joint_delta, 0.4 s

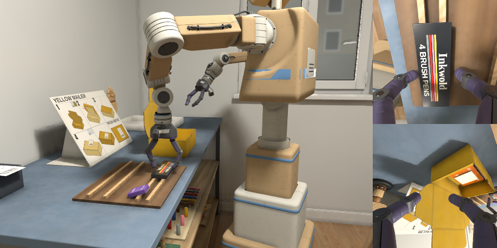R joints 82 46 -91 103 -43 -1 -10, 469 -140 190, 31 59 -75, -89 46 0, 44, tips 0 -30 146, 0 30 147. L joints 88 62 -122 114 -59 -14 -24, 280 390 42, -2 0 -100, 95 31 -2, 57, tips 0 40 146, 0 -34 146. Torso joints 561. Base. Camera -266 1194 362, 49 -85 -18, -87 -50 -1

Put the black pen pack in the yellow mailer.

R500500500500500500500501t500500500i500501499 L482496498486519492489510t500503500i500493501
